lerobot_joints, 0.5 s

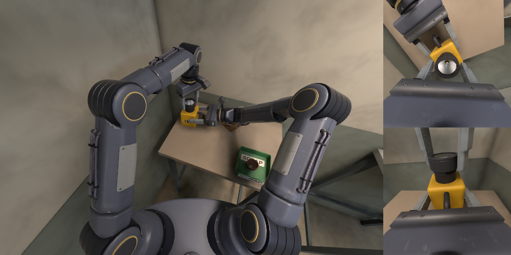R joints 9 44 5 98 76 55 39, 547 -31 883, 27 94 -21, 96 -28 0, 78. L joints -33 51 -7 53 -13 86 68, 553 -10 954, 0 1 -100, -62 79 1, 67. Torso joints 401. Base. Camera 49 -4 1408, 62 -2 -79, -3 -100 0
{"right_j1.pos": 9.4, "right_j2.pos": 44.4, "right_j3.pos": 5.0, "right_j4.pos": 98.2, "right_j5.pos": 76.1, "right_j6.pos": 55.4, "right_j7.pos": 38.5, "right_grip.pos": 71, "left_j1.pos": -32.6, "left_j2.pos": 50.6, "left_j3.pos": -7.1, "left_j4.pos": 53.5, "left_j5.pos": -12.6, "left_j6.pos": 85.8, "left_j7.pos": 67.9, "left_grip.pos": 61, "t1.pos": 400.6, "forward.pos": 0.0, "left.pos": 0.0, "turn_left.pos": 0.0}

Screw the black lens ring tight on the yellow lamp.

{"right_j1.pos": 9.3, "right_j2.pos": 44.5, "right_j3.pos": 5.0, "right_j4.pos": 98.2, "right_j5.pos": 76.1, "right_j6.pos": 55.3, "right_j7.pos": 38.5, "right_grip.pos": 60, "left_j1.pos": -37.3, "left_j2.pos": 51.2, "left_j3.pos": -17.7, "left_j4.pos": 53.9, "left_j5.pos": -4.7, "left_j6.pos": 84.8, "left_j7.pos": 126.4, "left_grip.pos": 61, "t1.pos": 400.6, "forward.pos": -0.1, "left.pos": -0.1, "turn_left.pos": 0.0}
